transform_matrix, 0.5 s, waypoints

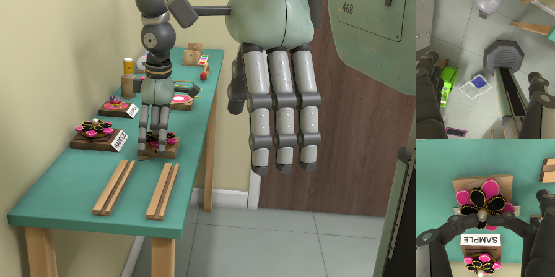R 413 -354 48, -1 -7 -100, 32 94 -7, 8, tips 0 -18 129, 23 79 145, 0 8 127, -23 79 145. L 403 270 311, 0 0 -100, 0 -100 0, 126, tips 0 76 145, 23 -74 147, 0 -74 147, -23 -74 147. Base. Camera 570 704 488, -24 -89 -39, -97 24 4
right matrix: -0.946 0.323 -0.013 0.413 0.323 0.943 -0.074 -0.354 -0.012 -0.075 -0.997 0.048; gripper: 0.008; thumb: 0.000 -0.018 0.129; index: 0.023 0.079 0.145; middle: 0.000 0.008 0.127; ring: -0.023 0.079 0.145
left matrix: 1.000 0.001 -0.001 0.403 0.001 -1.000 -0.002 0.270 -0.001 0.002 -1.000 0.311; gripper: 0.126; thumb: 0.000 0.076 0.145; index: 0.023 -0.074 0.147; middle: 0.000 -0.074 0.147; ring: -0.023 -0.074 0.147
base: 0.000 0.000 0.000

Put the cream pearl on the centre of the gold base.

right matrix: -0.946 0.322 -0.020 0.411 0.323 0.944 -0.071 -0.355 -0.004 -0.074 -0.997 0.036; gripper: 0.000; thumb: 0.000 0.003 0.116; index: 0.023 0.078 0.145; middle: 0.000 -0.015 0.116; ring: -0.023 0.078 0.145
left matrix: 1.000 0.001 -0.003 0.404 0.001 -1.000 0.000 0.268 -0.003 0.000 -1.000 0.311
base: 0.000 0.000 -0.001
